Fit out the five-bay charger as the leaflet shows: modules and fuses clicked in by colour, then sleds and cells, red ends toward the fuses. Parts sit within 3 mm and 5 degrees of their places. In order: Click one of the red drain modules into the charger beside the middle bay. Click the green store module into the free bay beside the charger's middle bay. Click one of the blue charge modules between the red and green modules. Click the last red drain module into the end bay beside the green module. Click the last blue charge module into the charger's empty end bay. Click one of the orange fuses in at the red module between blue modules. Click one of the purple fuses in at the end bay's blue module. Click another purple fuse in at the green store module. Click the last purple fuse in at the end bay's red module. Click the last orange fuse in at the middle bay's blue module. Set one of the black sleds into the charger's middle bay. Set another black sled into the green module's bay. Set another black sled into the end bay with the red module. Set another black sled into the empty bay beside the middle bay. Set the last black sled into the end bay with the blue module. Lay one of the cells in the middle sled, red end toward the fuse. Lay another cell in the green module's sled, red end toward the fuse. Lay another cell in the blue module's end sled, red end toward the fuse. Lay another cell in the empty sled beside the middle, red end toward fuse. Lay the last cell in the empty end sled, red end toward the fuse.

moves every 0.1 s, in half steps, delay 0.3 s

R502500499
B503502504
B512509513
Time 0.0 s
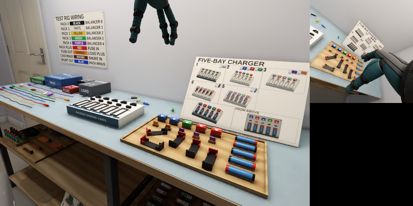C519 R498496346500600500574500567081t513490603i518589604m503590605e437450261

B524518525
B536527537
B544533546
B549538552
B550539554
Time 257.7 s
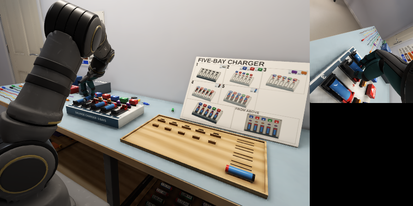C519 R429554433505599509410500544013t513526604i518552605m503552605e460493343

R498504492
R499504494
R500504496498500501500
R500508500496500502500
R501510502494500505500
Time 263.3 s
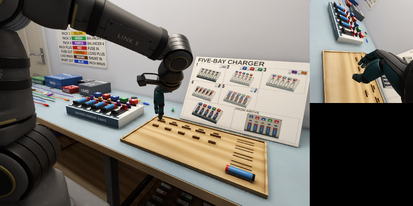C519 R509549371499600501492499600030t513518604i518560605m503561605e445484318

R620510409499544498500
R620516409500544500500
R618526409500544500500e570520471
R614540414499544498500
R604556421499544498500
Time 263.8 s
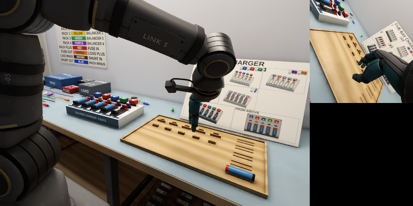C519 R532550353500600500522500598030t513518604i518560605m503561605e456486315

R580568441499536498500
R554570460499528498500
R528554480
hold
hold
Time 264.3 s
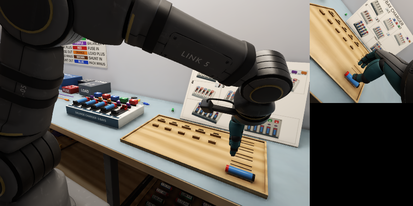C519 R552559338500600500548500588030t513518604i518560605m503561605e468490310

hold
hold
hold
hold
hold
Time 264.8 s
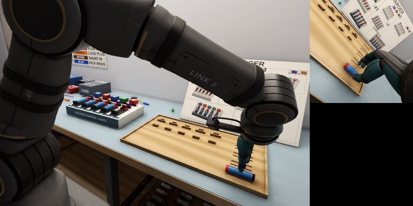C519 R554564336500600500552500585030t513518604i518560605m503561605e470491310

hold
R501500502
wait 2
R499510503
R499520503
R499530503
R501534502
R501530502
R501522502
R500514500
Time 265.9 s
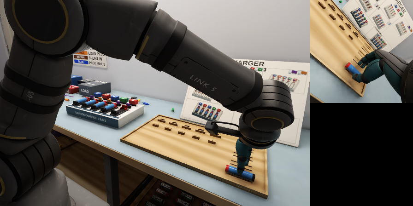C519 R554568336500600500552500585030t513518604i518560605m503561605e471492310

hold
hold
hold
R501500502
hold
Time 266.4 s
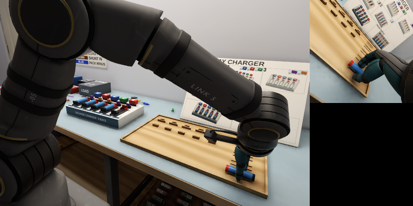C519 R554571336500600500552500585030t513518604i518560605m503561605e472492309

Rt500503500i500498500m500498500
Rt500508500i500492500m500492500
Rt500507500i500493500m500493500
Rt500505499i500497499m500499500
Rt500500501i500498500m500499500
Rt500498500i500496500m500496500
Ri500497500
Ri500496500m500495500
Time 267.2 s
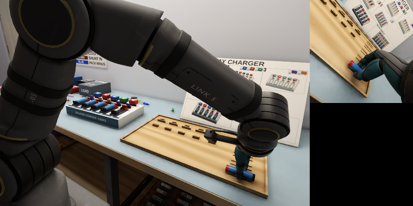C519 R554571336500600500552500585018t513525604i518554605m503555605e472492309

Rt500506499i500498499m500500499
Rt501512497i500495498m500499498
Rt501517495i499492497m500497498
Rt501515496i499491497
R500496500t501513496
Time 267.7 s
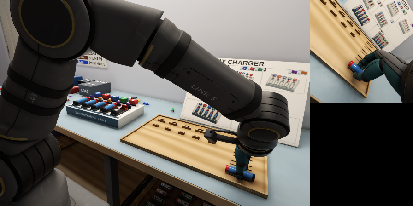C519 R554571337500600500552500585016t513524604i518552605m503552605e472492309

R500478500m501495498
R500456504500502500500
R495426527501512502500
R488406553501524502500
R477408586502538504500
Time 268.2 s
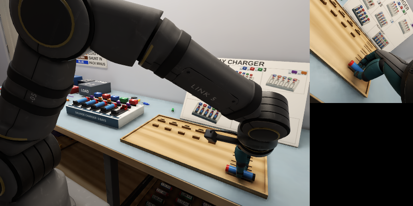C519 R554570336500600500552500585013t512526604i517552605m503552605e471492310

R467422611502544504500
R458442629502548504500
R451458637503550501500
R441472640503550501500
R433480637504550500500
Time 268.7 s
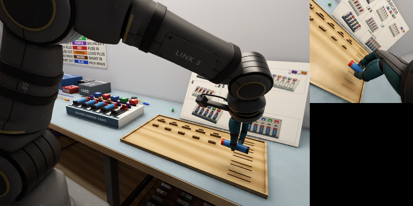C519 R551555349499600501567500574013t512526604i517552605m504552605e461487316

R422488633505550502500
R416492629505550502500
R406496623505550502500
R398498616504550500500
R391498606504552500500
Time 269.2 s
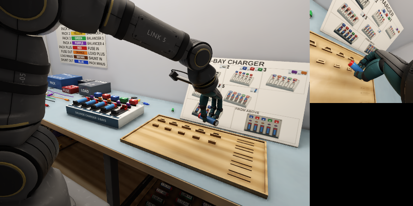C519 R539550375498600503587501549013t512526604i517552605m504552605e452485321

R383498599504552498500
R378496588504552498500
R371496578504552498500
R365498570504552500500
R360498559504550500500
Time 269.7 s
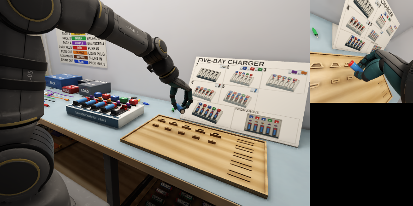C519 R518550397498600505598501518013t512526604i517552605m504552605e449485325

R356498552504550500500
R354500542504550498500e508516549
R350504535504550498500
R355510526504548498500
R375520516502542499500
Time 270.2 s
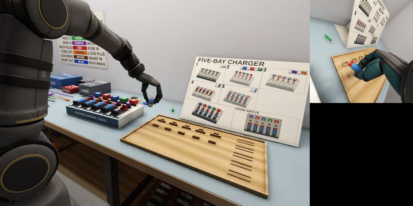C519 R492550409501600508599500485013t512526604i517552605m504552605e449487333

R405530510502532499500t502513496m500496499
R442528504
hold
hold
hold
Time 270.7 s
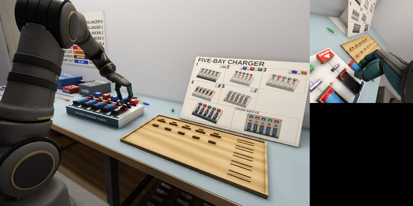C519 R468553414505599509591500458013t513526604i517552605m504552605e449490342

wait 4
R504498498
hold
hold
hold
R503500501500502500500
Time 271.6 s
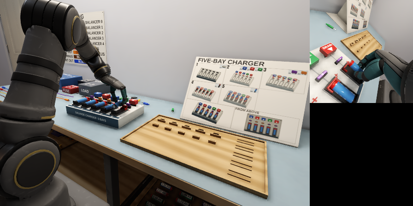C519 R465554414505599509590500456013t513526604i517552605m504552605e449491343

hold
hold
R502504499499502503500
R500508500499504503500
R499512498
R498512496
